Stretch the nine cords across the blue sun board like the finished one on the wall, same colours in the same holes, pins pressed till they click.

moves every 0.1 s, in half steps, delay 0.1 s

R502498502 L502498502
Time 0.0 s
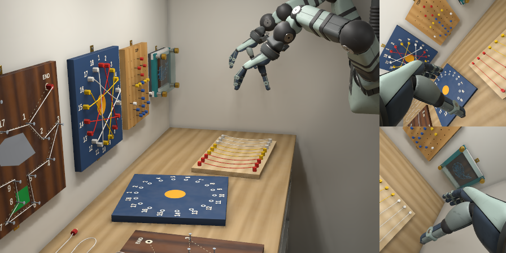C515 R554580764500600500403500524081t513490603i518589604m503590605r489590602e644506771 L551580657501600500597499477081t513510603i518411604m503411605r489410602e616534600

Lm500501500
Li498500500m500516499r500509501
R504500501 Li497500500m500537488r500536496
L504498501i496500500m501547468r502554473
Li497500500m502536463r502544457
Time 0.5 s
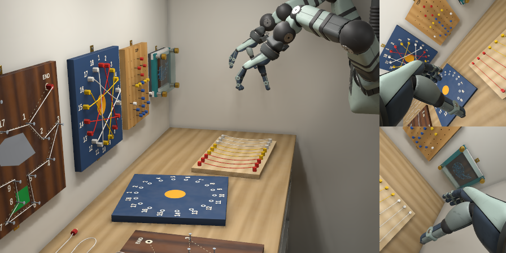C515 R554580764500600500403501524081t513490603i518589604m503590605r489590602e644506771 L551580657501600500597499477069t513510603i515411604m504447593r489446597e616534600

Lm501516473r502521462
Li499500500m501504488r501504480
Lm500501494r500501493
Lm500500496r500500496
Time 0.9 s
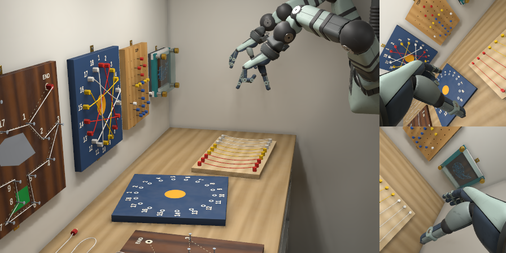C515 R554580764500600500403500524081t513490603i518589604m503590605r489590602e644506771 L551580657501600500597499477061t513511603i513411604m505463565r492467559e616534600

Rm500499500 Lm500500497r500499497
Ri498500500m500484499r500491501 Lr500499498
Ri496500500m500463488r500464495
Ri496500500m501453468r502446473
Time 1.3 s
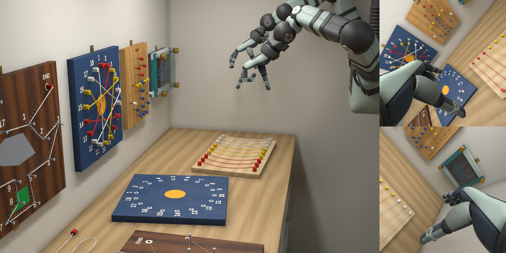C515 R554580764500600500403500524078t513490603i516589604m503572603r489577603e644506771 L551580657501600500597499477061t513511603i513411604m505463563r491466556e616534600

Ri497500500m502464463r502456456
Rm501484473r502480460
Rm501496488r501497478
Rm500498494
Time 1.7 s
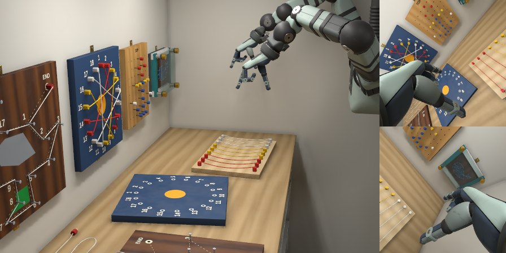C515 R554580764500600500403500524061t513489603i513589604m505537567r491534558e644506771 L551580657501600500597499477061t513511603i513411604m505463563r491466556e616534600

Rm500500496r500500497
R502502502m500500497r500500499 L502502502
R502512502e496514501 L502512502e498512502
R502526502e498530500 L502526502e498526502
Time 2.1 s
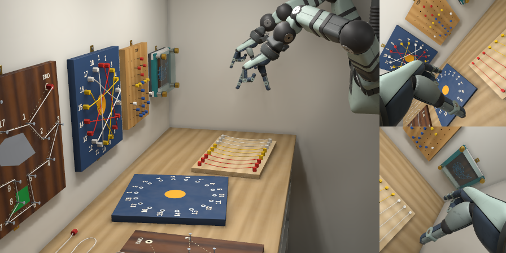C515 R554581764500600500403500524061t513489603i513589604m505537563r492534556e644507771 L551581657501600500597499477061t513511603i513411604m505463563r491466556e616535600

R502538502e498542500 L504538501e498540502
R502546502e496546501 L502546502e498546500
R504554501e494548501 L502552502e496548501
R504552501e494546501 L504550501e496546501
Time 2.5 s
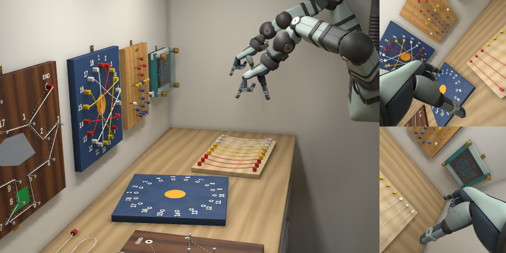C515 R554592764500600500403500524061t513489603i513589604m505537563r492534556e644516771 L551591657501600500597499477061t513511603i513411604m505463563r491466556e616544600

R502542502e496544501 L504542501e498542500
R502538502e498542500 L502538502e498540502
R504540501e498544500 L502538502e498540502
R504542501e498544500 L502540502e498542502
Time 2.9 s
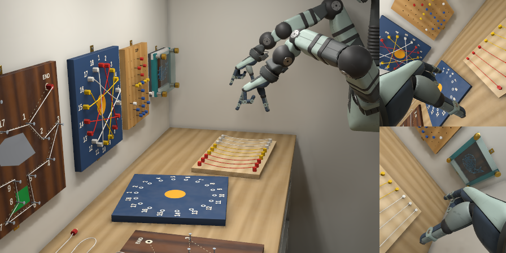C515 R554601764500600500403500524061t513489603i513589604m505537563r492534556e644525772 L551600657501600500597499477061t513511603i513411604m505463563r491466556e616553600

R502540502e498544500 L502540502e498542502
R502538502e498544500 L502540502e498542502
R502540502e498544500 L504540501e498542502
R502542502e498544500 L504542501e498542502
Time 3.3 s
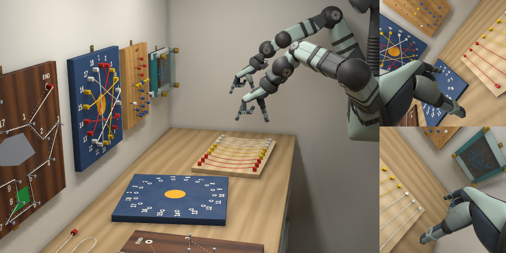C515 R554610764500600500403500524061t513489603i513589604m505537563r492534556e644534772 L551609657501600500597499477061t513511603i513411604m505463563r491466556e616562600

R502542502e498544498 L504540501e498542502
R504540501e498544498 L502538502e498542502
R504532501e502542500 L502532502e499538504
R502520502e502532500 L502520502e499528504
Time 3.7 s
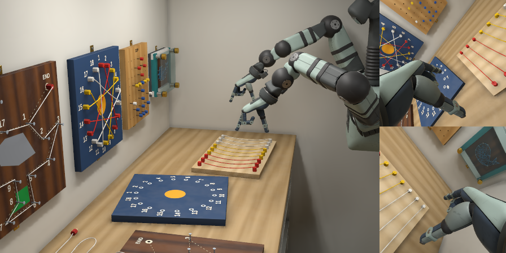C515 R554618764501600500403501524061t513489603i513589604m505537563r492534556e644543771 L551618657501600500597499477061t513511603i513411604m505463563r491466556e616571600

hold
R502500502
hold
hold
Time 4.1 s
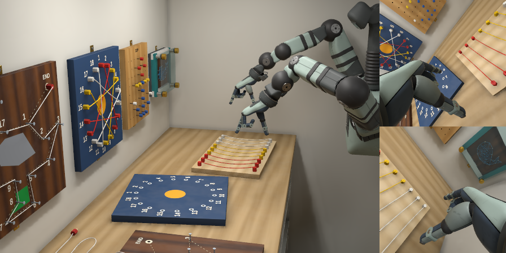C515 R554619764500600500403500524061t513489603i513589604m505537563r492534556e644545771 L551619657501600500597499477061t513511603i513411604m505463563r491466556e616573600

hold
R496500501t500502501i500498501 L509500505t500498501i500502501
R488500498500496500500t500505501i500495501 L515500510500496500500t500495501i500505501
R469500492500492500500t500508501i500492501 L529498520500494500500t500492501i500508501
R452500488500490500500t500511501i500491501 L543498533500490500500t500489501i500510501
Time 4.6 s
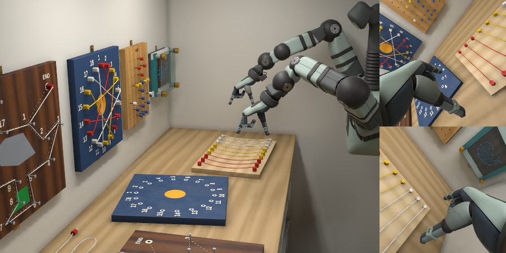C515 R552619764501600500402501522056t513492604i513584605m505537563r492534556e642546771 L553619658501600500598499479057t513508604i513415605m505463563r491466556e616571601

R435500480500486500500t500510500i500492499 L555500547500486500500t500490500i500510500
R428498471500484502500t500507499 L562500558500484500500t500493499i500510500
R426498461498482502500t500505499 L559500569498482500500t500495499i500511500
R434500456498480500500t500507500i500497499 L554498576500482500500t500493500i500511500
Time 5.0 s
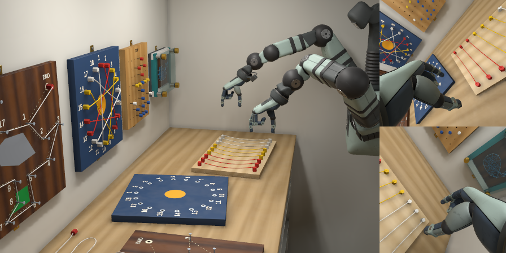C515 R537619759500600500401500512039t513504605i513573606m505537563r492534556e630553766 L564619668501600500599499489038t513496605i513428605m505463563r491466556e617562609

R441500453500480500500t500510500i500493500 L545500581500482500500t500490500i500511500
R451504450500482502500t500510500i500490500 L537504582500480500500t500490500i500505500
R461516449500482502500t500509500i500489500 L527518583502480500500t500491500i500505500
R469532448500480502500t500499500i500498500 L517534584502482500500t500501500i500501500e485466617
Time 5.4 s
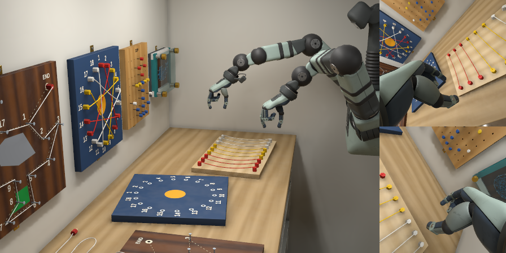C515 R525620748500600500400500498025t513514605i513565605m505537563r492534556e620561760 L573620685500600499600500503023t513486605i513438605m505463562r491466556e615550630

R475552449500480500500t501512498i501487498m500500499r500500499 L507554584500482498500t500489498i501515497m500500499r500500499e476482626
R484568452498482500500t499500500i500499500m501500500r500500499 L499570583500480500500t500499500i500501500m500501500
R492578457498482502500t499503500i499497500m501500500r499500500 L492578576502482500500t499496500i499500500m500500501
R499578462500484502500t500505499i500496499m500499500r500500501 L489580568502484500500t501489498i501508498m500500499e469528615
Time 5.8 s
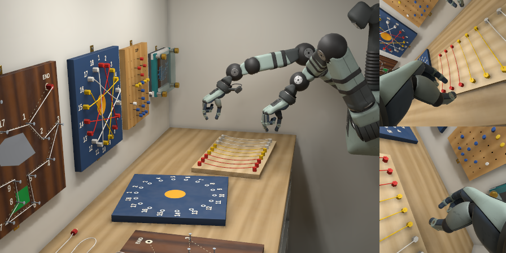C515 R520632738501600500401501484015t513519604i514558605m506537562r492534555e614570757 L573632702500600499599500516014t513481604i513445605m505464562r491466555e609549657

R506568467500486502500t502524492i503477492m499500498r500500498 L489568552500486502500t503473491i504525490m500500497r500500498e485526599
R507552477500490500500t500501500i500500501m499500500r501500500 L491552538500490502500t500499500i500499500m500499500r500500501e489526574
R507528489500494500500i499507502 L495530521t499509502i499487503m500500501r500500501
R503514494r500500501 L497514508500498500500i498485504
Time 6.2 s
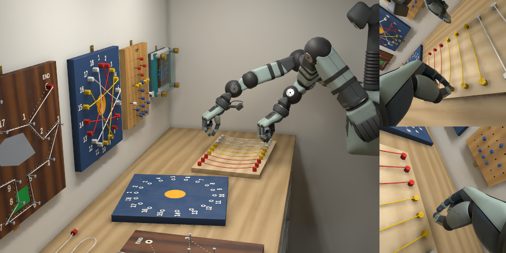C515 R520645732500600500403500475001t513529602i514549604m505536561r492534555e611574756 L571645713500600500597500525000t514469602i514453602m505463561r492466555e607554673

L500504500
hold
hold
hold
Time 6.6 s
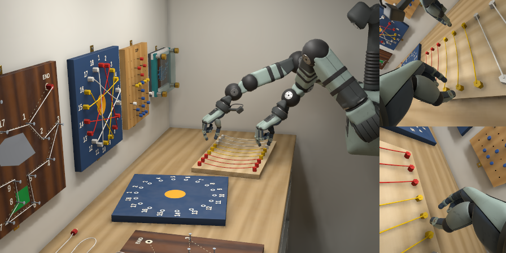C515 R520646731500600500403500475014t513521604i513558605m505537562r492534555e611575756 L570646713500600500597500526014t513479604i513442605m505463562r491466555e607554673

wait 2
R504498499
R506498499 L504498499
hold
L502498500
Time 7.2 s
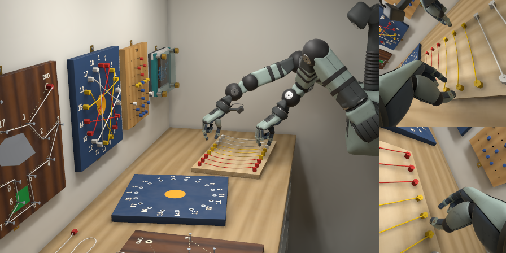C515 R521646731500600500403500475014t513521604i513558605m505537562r492534555e611574756 L571646713500600500597500526014t513479604i513442605m505463562r491466555e607554673

R502498502
hold
R502500500 L502500500
R503504496 L500504502502502500500
R505512493500502502500 L499512504
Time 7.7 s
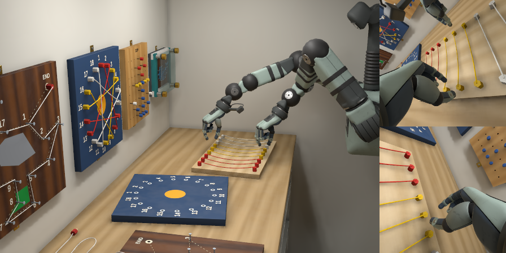C515 R521646731500600500403500475014t513521604i513558605m505537562r492534555e611575756 L570646713500600500597500525014t513479604i513442605m505463562r491466555e606554673

R505524493 L497520504500502502500
R503532496500502500500t500504500i499497500 L499528504500502502500t500496500i500502500
R502536500t500505500i499496500 L501532504t500495500i500504500
R502532500t500505500i500496500 L502530502t500495500
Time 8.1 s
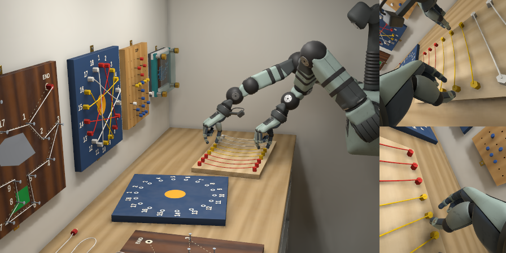C515 R521652730500600500403500476012t513522604i513557605m505536562r492534555e609577756 L569651714499600500597500524012t513478604i513443605m505463562r491466555e604557676

R502524500t500504500i501495500 L502522500t500496500i500504500
R502514500t500504500i501495500 L502512500t500496500i500504500
R502504500t500504500i500495500 L502506500i500504500
Rt500504500i500495500 Lt500501500i501504500
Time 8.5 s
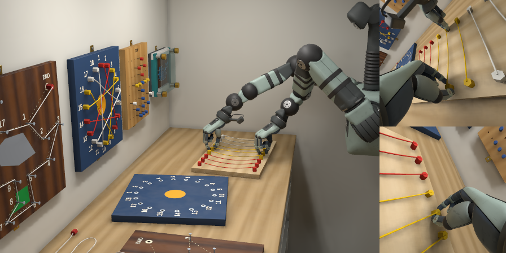C515 R521656730500600500403500476005t513527604i513552605m505536562r492534555e608579756 L569655714500600500597500524006t513473604i513447605m505463562r491466555e603559678

Rt500502499i500498499 Li501504500
Rt500507498i501493498m500500499r500500499 Lt500499500i500501500
R502500500t501514496i502487495m500500497r500500497 Lt500493498i500505498r500500499
Rt501515495i502486495 Lt501487497i501509497m500500497r500500497
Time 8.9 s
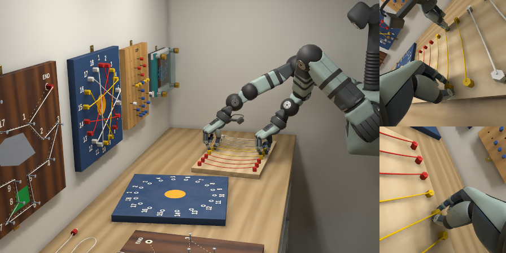C515 R521656730500600500403500476003t512528604i513549605m505537562r492534555e608579756 L569656714499600500597500524005t513474605i513451605m505463562r491466555e603559678

Rm500500497 Lt501485496i502512496
Rm500500497r500500498
Rr500500498 Lm500500497r500500498
Rm500500497r500500498 Lt501486495i502512495r500500498
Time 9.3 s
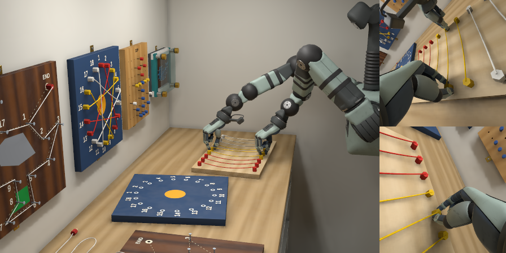C515 R521657730500600500403500476002t512529604i513549605m505537558r492534552e608579756 L569656714499600500597500524002t513472605i513451605m505463559r492466553e603559678

Li502513495m500500497r500500498
R502496500m500500498r500500498 L502496500
R502490500m500500498 L502492500m500500497r500500498
R502478500 L502480500
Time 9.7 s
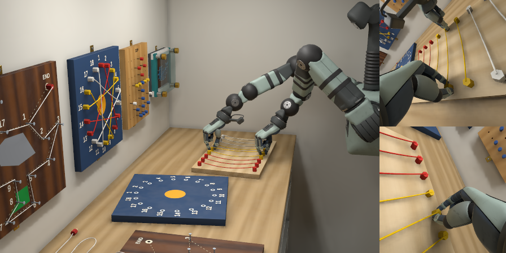C515 R521656730500600500403500476002t512529604i513549605m505537556r492534550e608579756 L569656714499600500597500524002t512472604i513451605m505463556r492466551e603559678

R502464500m500500498r500501498 L502468498
R501454504 L497458496500502500500m500499498r500499498
R497450510500502500500 L491452495500506500500
R489452524500506500500 L479456495500510500500
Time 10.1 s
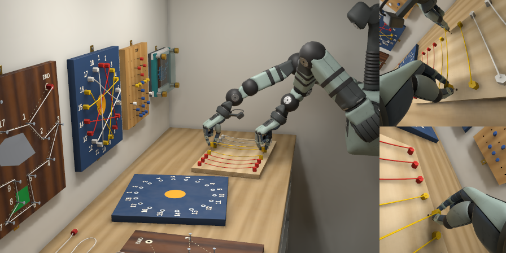C515 R521649731500600500403500476002t512529604i513549605m505537553r492535547e610575756 L569648714499600500597500523002t512471604i513451605m505463554r492466548e606555673

R481464539500508500500m500501499r500501500 L462466491500516500500
R475476554500510500500 L446478489500520500500r500499499
R474490562500512500500 L434490488500524500500
R478496563500512500500 L426498489500526500500
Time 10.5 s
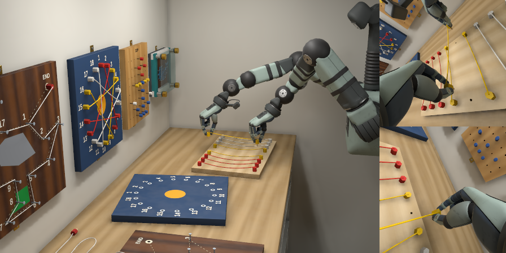C515 R516642740500600500402500482002t512529604i513549605m505538553r492536547e609577758 L560642712500600500599500511002t512471604i513451605m505462553r491465547e604554664

R482498561500512502500 L420498490500528500500
R487498558500512502500 L416498493500528502500
R491498556500512500500 L413498495500528502500
R494498549500512500500 L407498500500528500500e461540483
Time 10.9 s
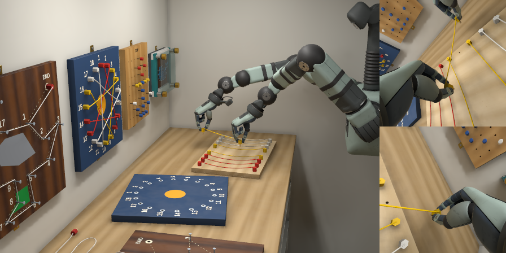C515 R512642753499600500400499491002t512529604i513549605m505538553r492536547e608580762 L542642710500600500600500491002t512471604i513451605m505462553r491464547e597559657

R496498547500514500500 L402498505500528500500e459544493
R499498542500514500500 L404498508500526502500
R503498536500512500500 L407498514500526502500
R506498528500510500500 L417498517500522502500
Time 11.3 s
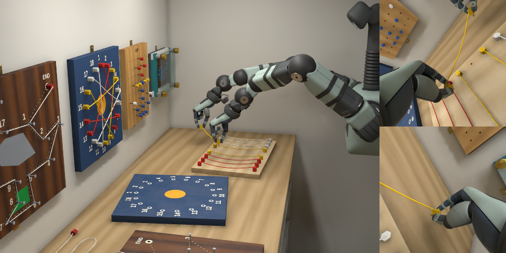C515 R511642762500600500400500501002t512529604i513549605m505538553r492536547e608581765 L521642711500600500596500472002t512471604i513451605m505462553r491464547e590568658

R505498520500508500500 L433498515500518502500
R506498511 L457498510500512502500
R505498505500502502500 L478498505
R504498501500502502500 L494498503502502500500
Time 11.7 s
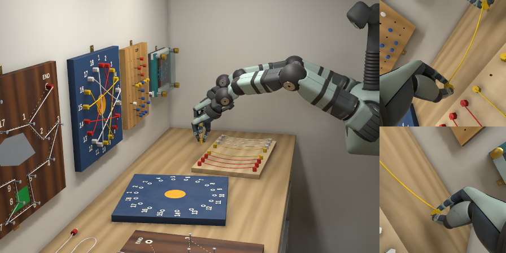C515 R511642766500600500400500505002t512529604i513549605m505538553r492536547e608580766 L508642714500600500592500460002t512471604i513451605m505462553r491464547e586574663

hold
R504498499
hold
hold
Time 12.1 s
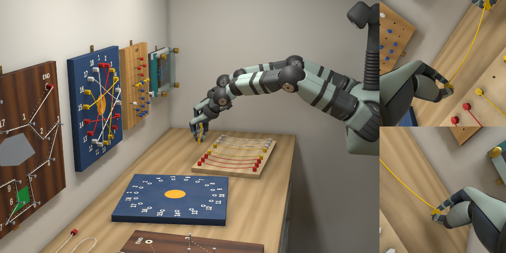C515 R511642766499600500400499506002t512529604i513549605m505538553r492536547e608580766 L508642714500600501592500460002t512471604i513451605m505462553r491464547e586574663

hold
hold
R506498499
hold
hold
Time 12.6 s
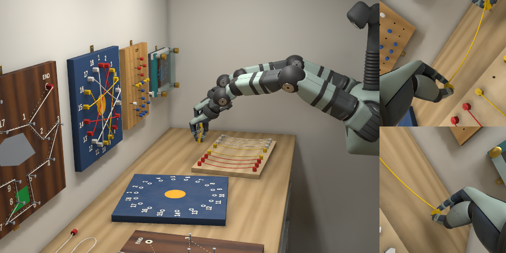C515 R511642766499600500400499506002t512529604i513549605m505538553r492536547e608580766 L508642714500600501592500460002t512471604i513451605m505462553r491464547e586574663

hold
L502498500
B500503501
B501513503
B502527505
B503540508
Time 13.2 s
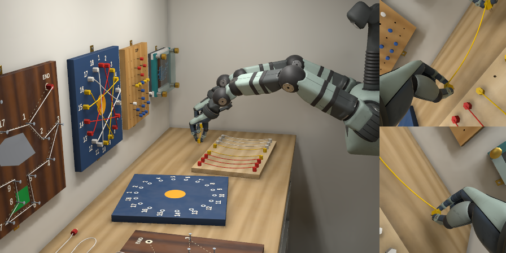C515 R510642763499600499400499506002t512529604i513549605m505538553r492536547e606580760 L507642712500600500592500461002t512471604i513451605m505462553r491464547e585574658

B504551510
B505558512
B505560512
B504558512
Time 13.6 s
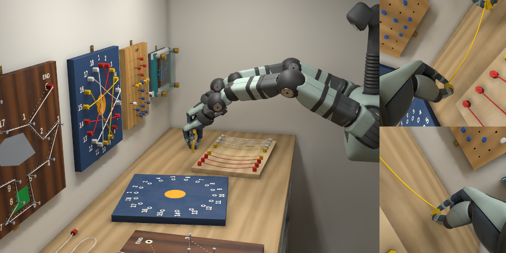C515 R501642735500600500400500502002t512529604i513549605m505538553r492536547e597580736 L500642684500600501593500463002t512471604i513451605m505462553r491464547e579574632

R505498505500500500500 B503554511
B503546510
B503535507
B502521505
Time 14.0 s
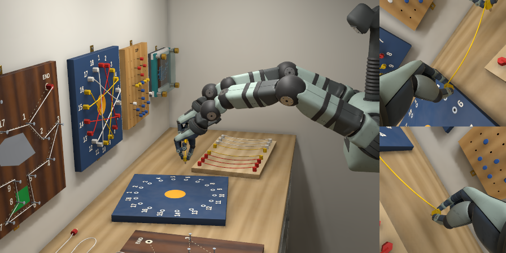C515 R494642709500600500400500499002t512529604i513549605m505538553r492536547e590580714 L494642657500600501594500466002t512471604i513451605m505462553r491464547e575574611

B501510502
B501509502
B503520504
B505535507
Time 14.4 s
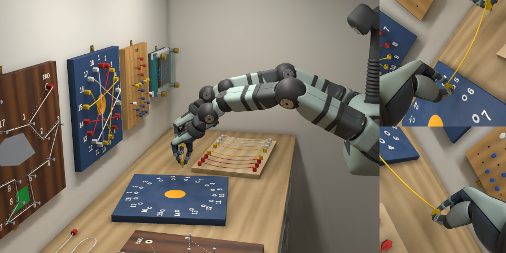C515 R492642704500600499400500499002t512529604i513549605m505538553r492536547e588580708 L493642653500600500594500467002t512471604i513451605m505462553r491464547e574574604

B507548510
B508556512
B509561512
B509560512
